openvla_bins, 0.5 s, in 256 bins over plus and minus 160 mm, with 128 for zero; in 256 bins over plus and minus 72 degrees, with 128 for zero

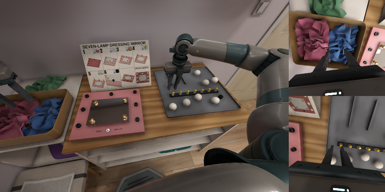R 168 -54 675, -1 65 76, 99 -9 9, 29. L -571 30 516, 0 65 76, 90 -33 29, 60. Base. Head -19 49. Camera 567, 0 -65 -76

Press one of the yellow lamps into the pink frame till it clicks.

139 135 139 128 128 128 57 128 128 128 128 128 128 119 128 128 128 128 128
